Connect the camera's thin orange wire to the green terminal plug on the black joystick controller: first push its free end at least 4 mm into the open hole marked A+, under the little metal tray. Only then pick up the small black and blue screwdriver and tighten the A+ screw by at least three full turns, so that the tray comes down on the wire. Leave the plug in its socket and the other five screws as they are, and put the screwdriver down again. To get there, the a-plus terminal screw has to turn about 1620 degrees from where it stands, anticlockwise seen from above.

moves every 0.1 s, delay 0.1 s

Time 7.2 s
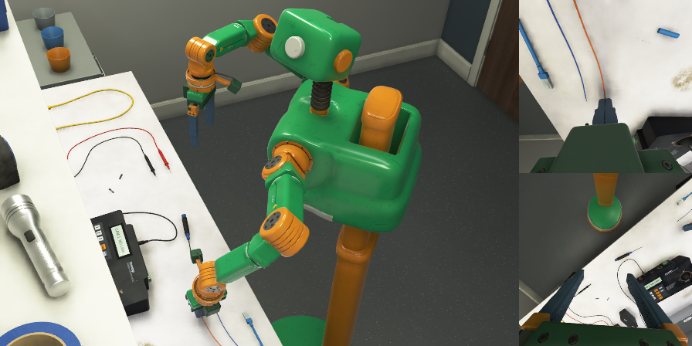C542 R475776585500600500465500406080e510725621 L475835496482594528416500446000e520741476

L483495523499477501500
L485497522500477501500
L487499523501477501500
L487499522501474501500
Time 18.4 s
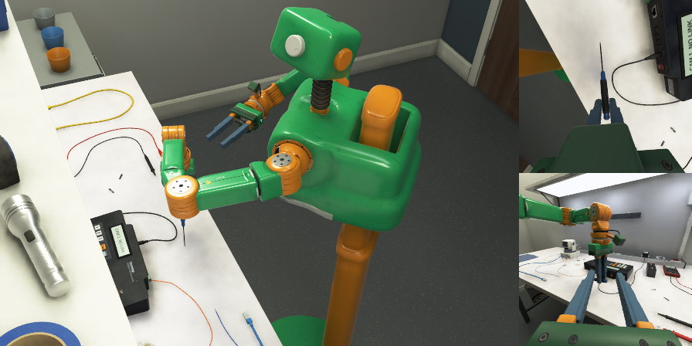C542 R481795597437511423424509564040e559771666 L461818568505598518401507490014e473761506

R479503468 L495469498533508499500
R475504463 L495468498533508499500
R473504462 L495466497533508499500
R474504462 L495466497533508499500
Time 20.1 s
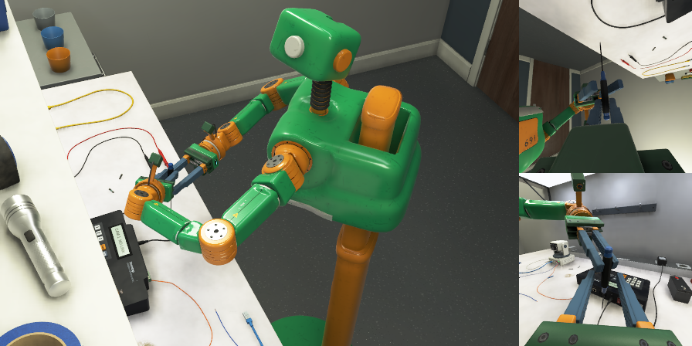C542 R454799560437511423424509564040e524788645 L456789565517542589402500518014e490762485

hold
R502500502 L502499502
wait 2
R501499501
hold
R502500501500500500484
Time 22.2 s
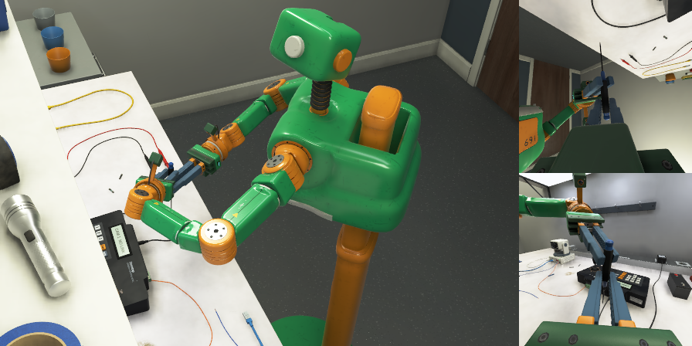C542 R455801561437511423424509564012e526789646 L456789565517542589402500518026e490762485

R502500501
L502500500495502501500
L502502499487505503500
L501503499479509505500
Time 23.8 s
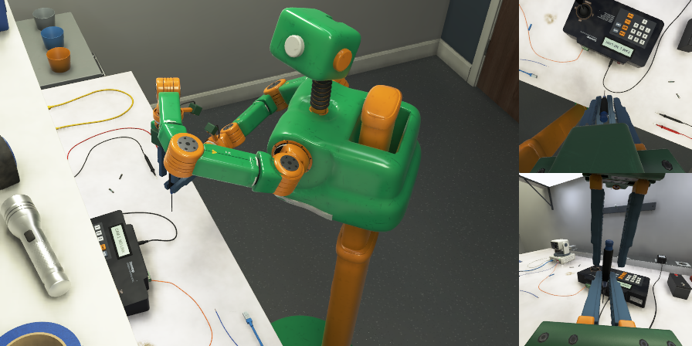C542 R456801561437511423424509564012e526789646 L456793564496598483424509564030e471739525

hold
L501500500500500500500
hold
hold
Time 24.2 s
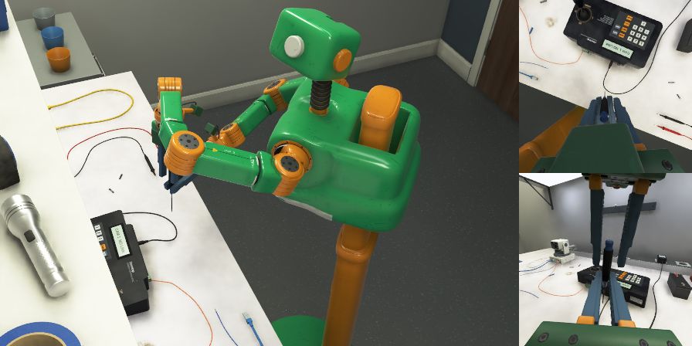C542 R456801561437511423424509564012e526789646 L456793563497598483424509564030e471739525

L505501502501500499492
L507502503502500498470
Le501497500
hold
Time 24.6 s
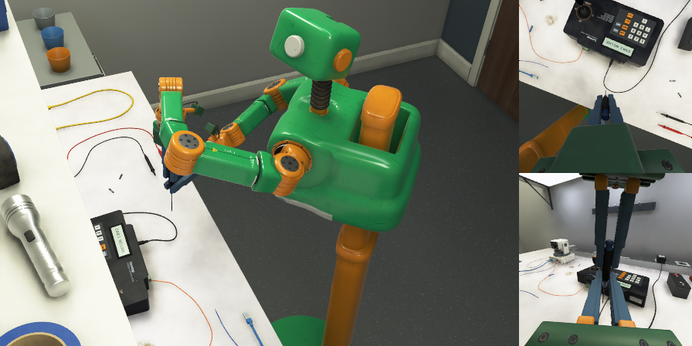C542 R456801561437511424424509564012e526789646 L457793564498599484424509564012e471738525

L503500501
hold
hold
R500499499500500500523
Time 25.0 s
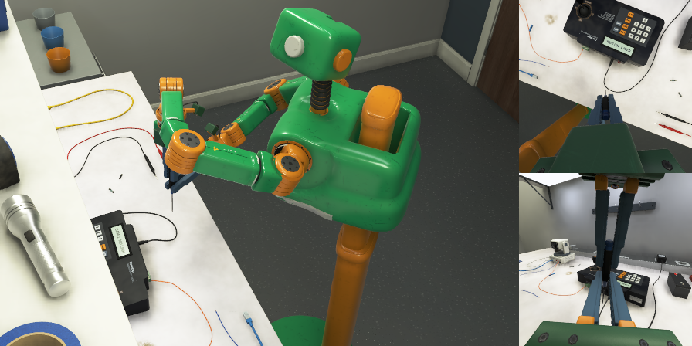C542 R456801561436511424424509564012e526789646 L457793564498599484424509564012e471738525

hold
L502500501
hold
hold
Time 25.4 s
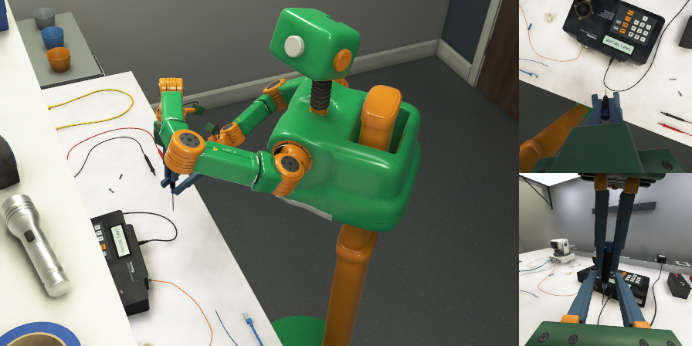C542 R456801561436511424424509564035e526789646 L457793564498599485424509564012e471738525

R504499503
R507499507
R512498513
R517497518 L501500499
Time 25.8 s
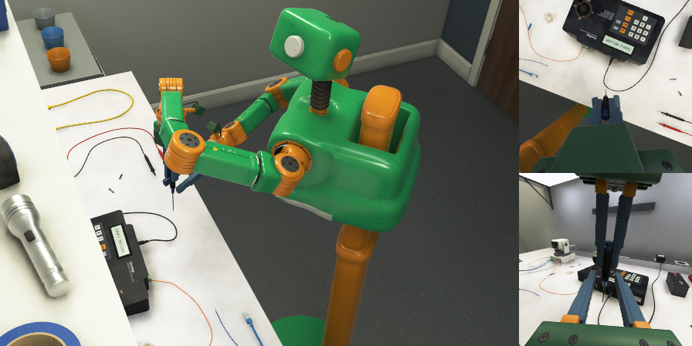C542 R458801564436511424424509564035e528788649 L457793564498599485424509564012e471738525

R521496525 L502500494500497501500
R525495531 L502499487500494503500
R528494535 L502498476500490504500
R528493537 L503498466500486506500
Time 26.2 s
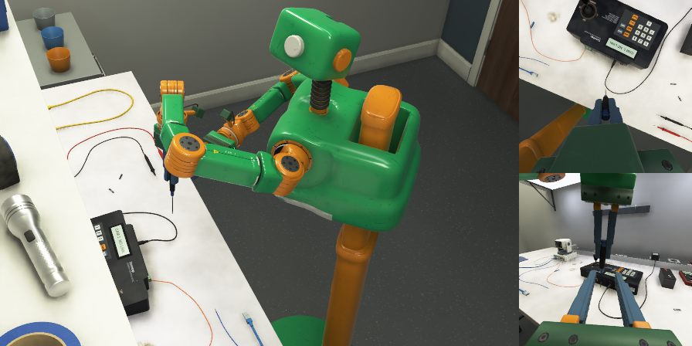C542 R468799577436511424424509565035e541783659 L458793559496599485419506558012e472738519

R528493538 L503498455500481508500
R527493538500500501500 L503497448500478508500
R524494534 L502499448500478508500
R520495528 L501501452500480508500
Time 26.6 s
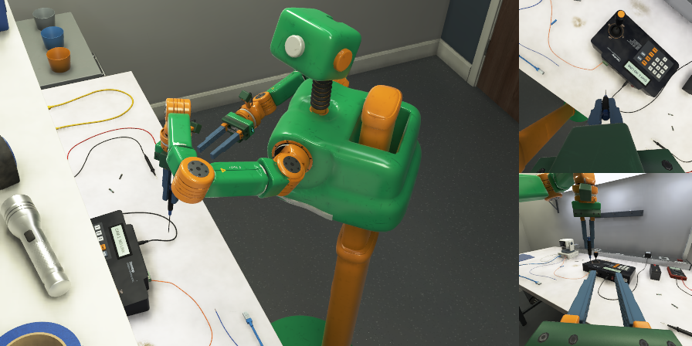C542 R479796594436511424424508565035e558774665 L459792539489598485405495532012e479740500

R514497520 L498506461499484506500
R509498514 L495510470499489504500
R505499507 L492515481499493503500
R502499502 L491518489
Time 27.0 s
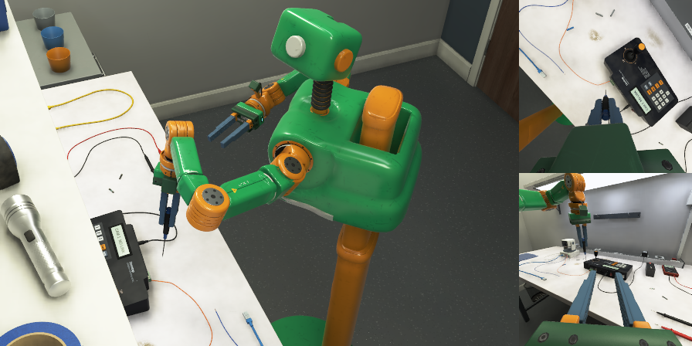C542 R483795600436511424424508565035e564769666 L457797526486597482402488514012e485746490

L491518494
L492515496
L495510498
L498506499
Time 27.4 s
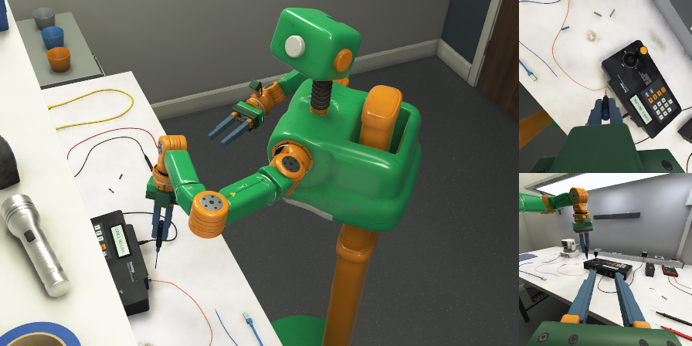C542 R483795600436511424424509565035e564769666 L453803524486597481402488514012e485748490

L499503499
hold
L501500500
hold
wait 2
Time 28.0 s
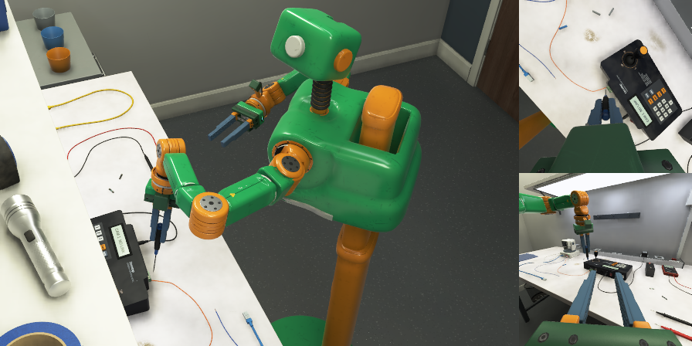C542 R483795600436511424424509565035e564769666 L453804524485597481402488514012e485748490

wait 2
L500500500497519496500
L498501500494538492500
L497502500493546491500e499496502
L497502500493546491500
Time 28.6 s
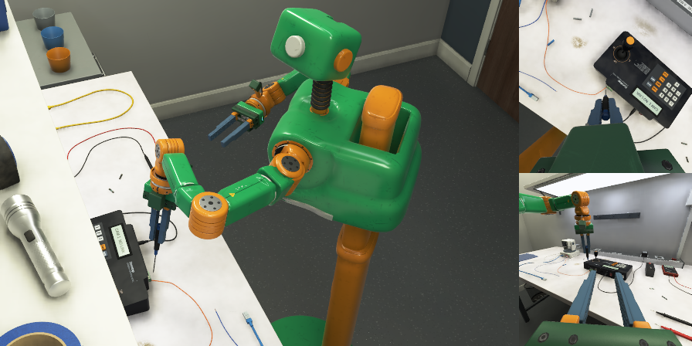C542 R483795600436511424424509565035e564769666 L451805524485597482417498555012e484748490

L497501500493546491500
L498502501493546490500
L498502501493547491500
L498502501493545491500
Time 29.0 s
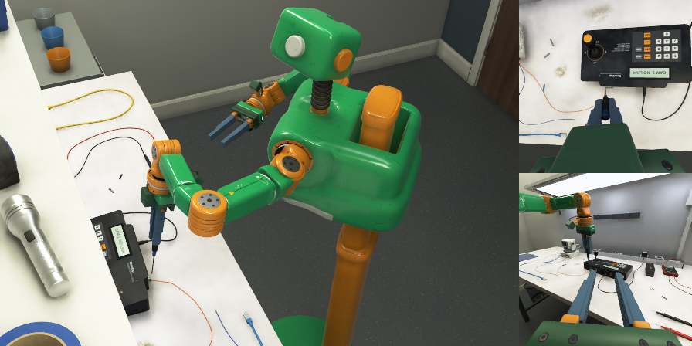C542 R483795600436511424424509565035e564769666 L450806524485597482471513595012e484748491

L499501500494537493500
L500501500496527495500
L501500500498515498500
L501500500499505499500
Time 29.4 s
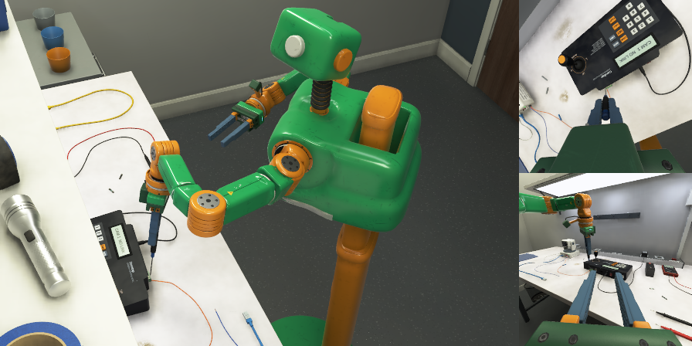C542 R483795600436511424424509565035e564769666 L449806524485597482513520597012e484748491

hold
hold
hold
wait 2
L499503499501496501500
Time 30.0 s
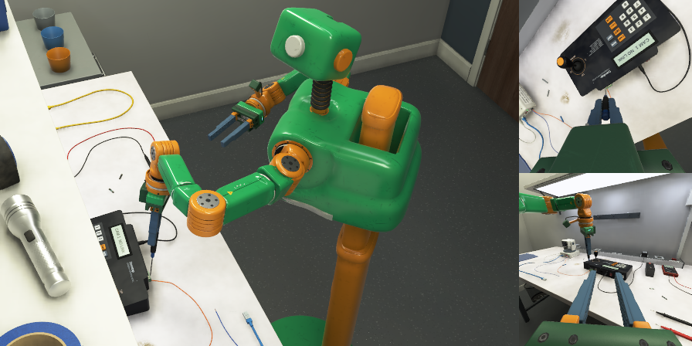C542 R483795600436511424424509565035e564769666 L449806524485597482514520597012e483748491

L497506499501493502500
L497505499
L499503500
L501501500
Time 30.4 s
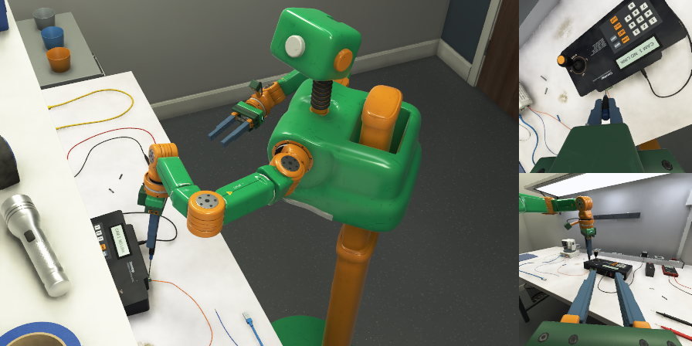C542 R483795600436511424424509565035e564769666 L448808524485597482507519598012e483749491

L503500500
L503500500
L503501500500499500500
hold
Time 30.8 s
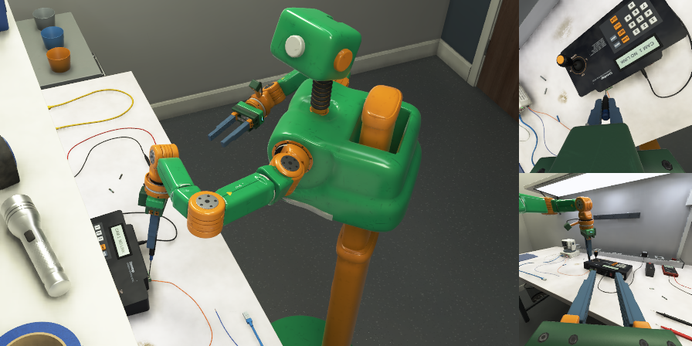C542 R483795600436511424424509565035e564769666 L449808524485597482507520598012e483749491

hold
L501500499
L500500499
L500500498
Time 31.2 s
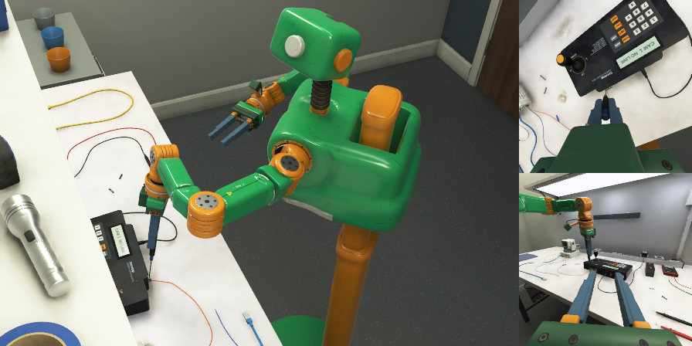C542 R483795600436511424424509565035e564769666 L449809524485597482507519598012e483749491

L501500498
hold
L501500500
L501500501
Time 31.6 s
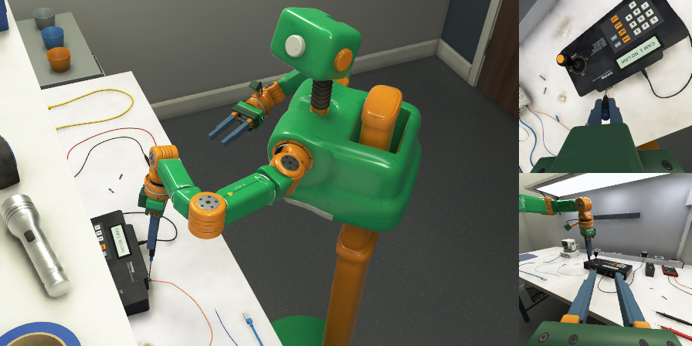C542 R483795600436511424424509565035e564769666 L448809523485597482507519598012e484749491

L501500503
L501500503
hold
L501500500
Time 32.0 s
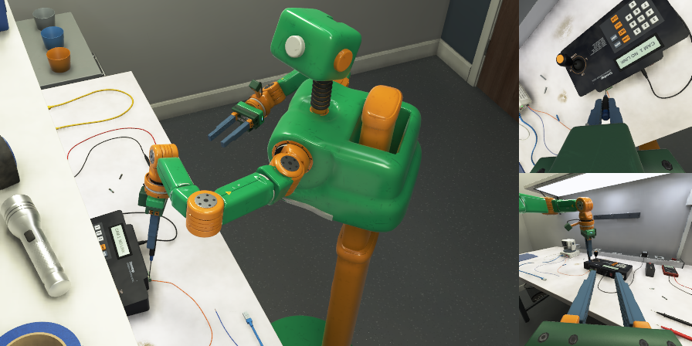C542 R483795600436511424424508565035e564769666 L448809524485597481506520598012e483749492

L501500498
hold
L501501500501498500500
L501501500502487503500
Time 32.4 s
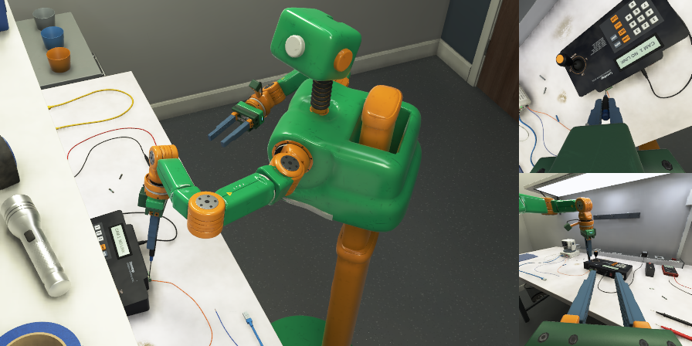C542 R483795600436511424424509565035e564769666 L448809524485597482506519598012e483749491

L501501499504474505500
L501501498506462507500
L502501498507453509500e502497498
L503501498508450510500
